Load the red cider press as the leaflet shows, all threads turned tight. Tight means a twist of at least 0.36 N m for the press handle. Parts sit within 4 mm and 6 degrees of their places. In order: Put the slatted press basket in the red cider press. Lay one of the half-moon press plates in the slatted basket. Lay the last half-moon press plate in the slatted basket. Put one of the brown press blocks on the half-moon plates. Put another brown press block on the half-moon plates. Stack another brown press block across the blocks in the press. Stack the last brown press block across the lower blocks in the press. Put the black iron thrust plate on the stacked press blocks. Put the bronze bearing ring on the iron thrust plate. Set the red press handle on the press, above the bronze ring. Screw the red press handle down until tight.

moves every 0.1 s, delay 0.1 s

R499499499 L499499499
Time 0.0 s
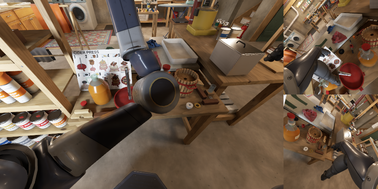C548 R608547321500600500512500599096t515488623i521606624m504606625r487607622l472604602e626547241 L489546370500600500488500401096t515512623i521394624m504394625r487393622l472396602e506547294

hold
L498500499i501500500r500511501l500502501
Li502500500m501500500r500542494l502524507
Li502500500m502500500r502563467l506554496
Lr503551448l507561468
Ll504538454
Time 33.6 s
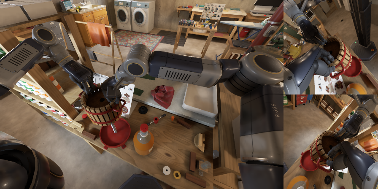C548 R469590324501600500409501540007t515535625i523556626m507556625r490543556l478542551e571544305 L434591339500600500408500540007t515465624i525444625m505443625r490457556l478458551e384557285

R501510498 L501509499
R501512498 L502510499
R501514498 L502514498
R501522497e501510502 L501523497
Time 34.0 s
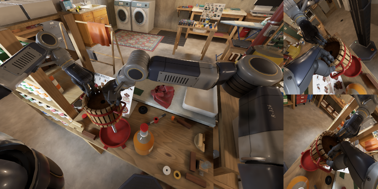C548 R469596324501600500409501541007t515535625i523556626m507556625r490543556l478542551e571547306 L434597340500600500409500540007t516466624i525444625m505444625r490457556l478458551e383559284

R502531497e499516503 L501531497
R502538497e499520503 L501537497
R501541497e499520502 L502539497
R501541497e497522502 L502540498e503521501
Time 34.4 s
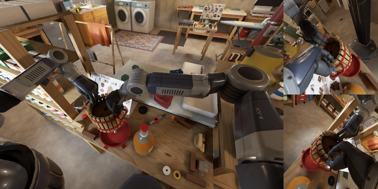C548 R469614324501600499409501540007t515535625i523556626m507556625r490543556l478542551e571554307 L434614340501600500409501540007t516466624i525444625m505444625r490457556l478458551e383568283

R501540498e497523502 L501540498e504519501
R501540498e496523501 L501540497e505519501
R502542497e496524500 L502541496e505520501
R502541497e495524499 L502540497e506519502
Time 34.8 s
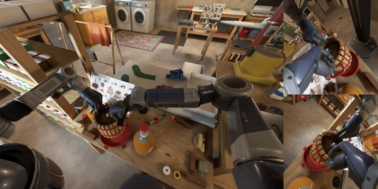C548 R469632324501600499409501540007t515535625i523556626m507556625r490543556l478542551e570563308 L434632339501600500409501540007t516466624i525444625m505444625r490457556l478458551e384576282

R501539497e494523499 L501538498e508519503
R501533498e494520498 L501532498e508517504
R501526498e495517498 L501526498e507512504
R502517497e496511498 L502516498t501471487i495516493m500512494e505507504
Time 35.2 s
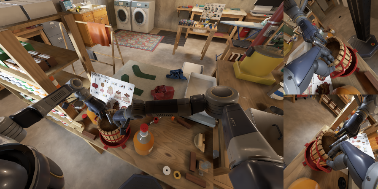C548 R469651324501600499409501540007t515535625i523556626m507556625r490543556l478542551e568575306 L434651339501600500409501540007t516466624i525444625m505444625r490457556l478458551e388585282

R502510497e497506499 L501509497e504505503
R501506498e497505500 L501506498e503504503
R501505497e497504500 L501504498e503503504
R501501498e498501500 L501500498e502501503
